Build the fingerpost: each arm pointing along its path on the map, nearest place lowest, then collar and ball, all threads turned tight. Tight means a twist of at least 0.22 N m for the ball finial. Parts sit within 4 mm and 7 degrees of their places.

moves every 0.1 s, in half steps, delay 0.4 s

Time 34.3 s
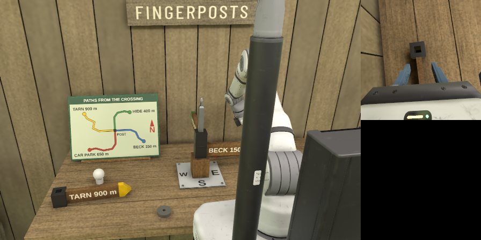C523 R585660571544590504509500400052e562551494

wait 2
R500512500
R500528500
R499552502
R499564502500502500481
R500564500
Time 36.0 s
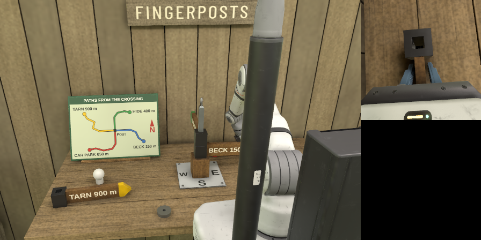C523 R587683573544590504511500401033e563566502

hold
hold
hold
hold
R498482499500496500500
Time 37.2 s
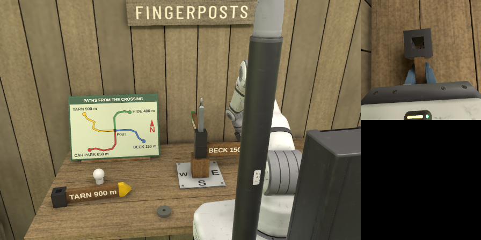C523 R586676572543590507517500401018e563559499

R464372458499450502500
R456380448500448500500
R444388437500448500500
R437394430499448502500
R432402426499448502500
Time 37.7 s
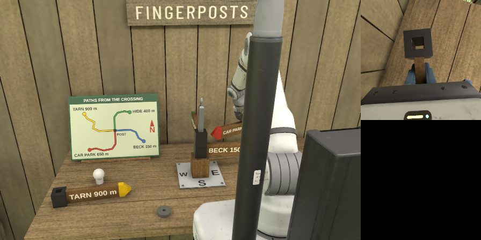C523 R580643567537590523552500415018e562533479

R429408424499446502500
R425410422500446500500
R425410419500448500500
R427414420499450502500
R429418424499450502500
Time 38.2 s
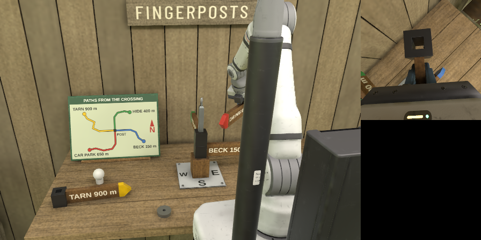C523 R566615550523590537586500448018e561512450

R438428435499456502500
R446442445499466502500
R457462463497478501500
R467478477498488499500
R481488489
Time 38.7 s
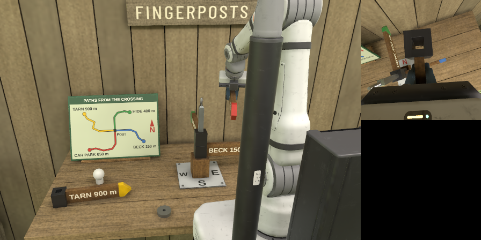C523 R548594530503590543600500493018e562504420

R493494495
hold
hold
hold
R486494493
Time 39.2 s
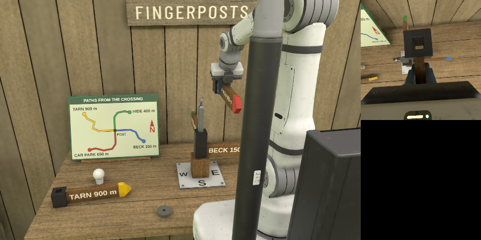C523 R538585521496590543599499512018e564504410

R467494487
R452494481499500502500
R447496478
R445496477
R446498480
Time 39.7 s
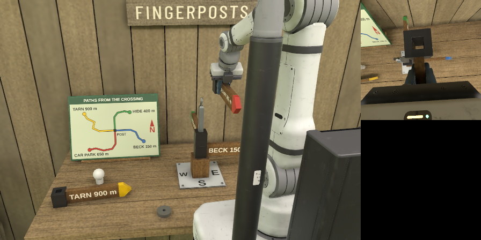C523 R537585521496590543599499511018e564504410

R455506484498500499500
R469518488
R484530491
R496538495
R499538497
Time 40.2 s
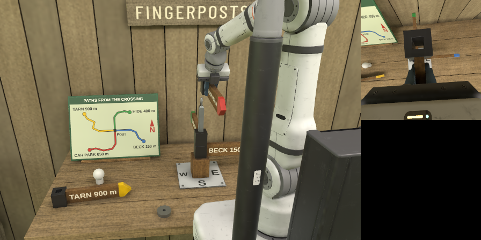C523 R523585515495590542599500511018e564504410

R501534498
R501528498
R502524497
R499524497
R499524497
